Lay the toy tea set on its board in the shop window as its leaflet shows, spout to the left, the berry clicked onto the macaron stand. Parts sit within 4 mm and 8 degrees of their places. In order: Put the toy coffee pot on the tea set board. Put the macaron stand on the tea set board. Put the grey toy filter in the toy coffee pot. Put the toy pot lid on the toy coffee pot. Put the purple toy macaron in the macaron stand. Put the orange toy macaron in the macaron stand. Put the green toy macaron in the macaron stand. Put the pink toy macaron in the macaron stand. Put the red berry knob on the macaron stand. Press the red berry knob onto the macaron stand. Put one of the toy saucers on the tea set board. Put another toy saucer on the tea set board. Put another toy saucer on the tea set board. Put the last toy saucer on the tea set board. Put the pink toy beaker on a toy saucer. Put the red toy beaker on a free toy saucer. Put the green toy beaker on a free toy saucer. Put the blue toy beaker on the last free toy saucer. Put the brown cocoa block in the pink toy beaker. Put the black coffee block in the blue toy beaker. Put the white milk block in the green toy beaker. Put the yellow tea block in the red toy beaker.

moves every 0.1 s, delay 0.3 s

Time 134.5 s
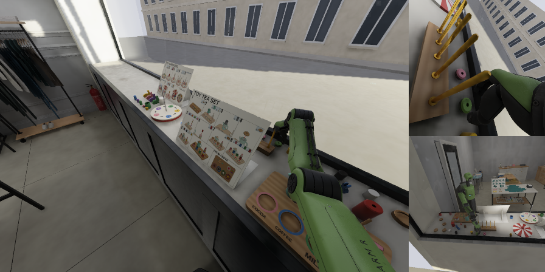C539 R599620388528596501499500600048t515515624i524578625m506579625r490541566e566583296

R500511500
R500506500
R500503500
hold
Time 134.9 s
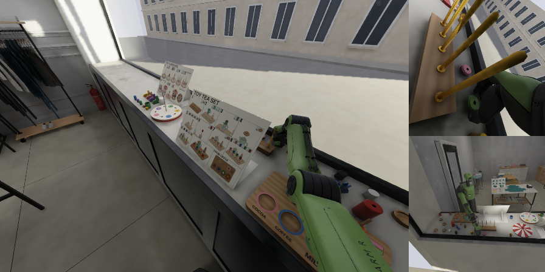C539 R599627388528596500499500600043t515518624i524577625m506577625r490541566e566584295

hold
Rt500505500i500496500m500494499
hold
Ri500496500
Rt500503500i500496500m500496500
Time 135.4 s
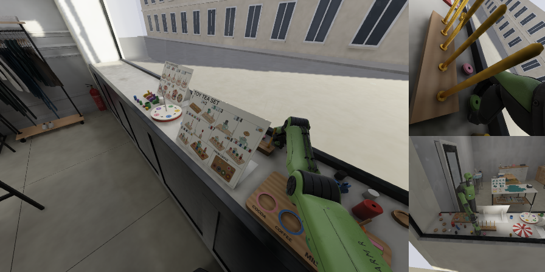C539 R599628389528596501499500600046t515516624i524577625m506577626r490541566e566585295

Rt500503500i500496500m500496500
Rt500503500i500496500m500496500
Rt500498500i500496500m500501500
Ri500496500
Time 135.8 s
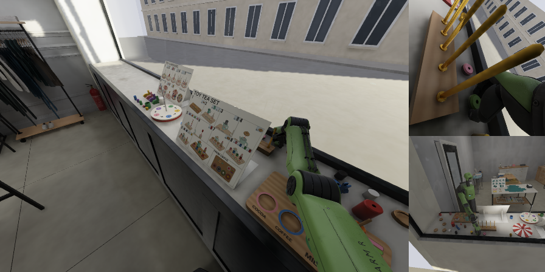C539 R599628389528596501499499600036t515521624i523574625m506571625r490541566e566585295

Ri500496500
Ri500495500
Ri500495500
Ri500495500
Ri500497500
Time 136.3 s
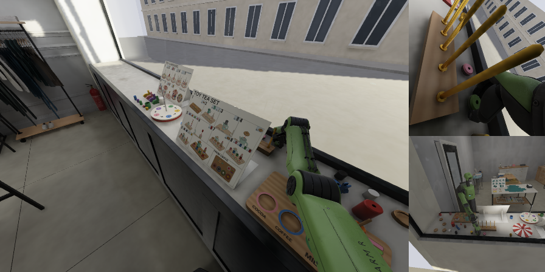C539 R599628389528596501499499600036t515519624i523570625m506572625r490541566e566585295

Rt500506499i500497499m500498499
Rt501511499i500495499m500496499r500500498
Rt501514498i499494498m500494499r500500497
R501497498i499493498m500495499
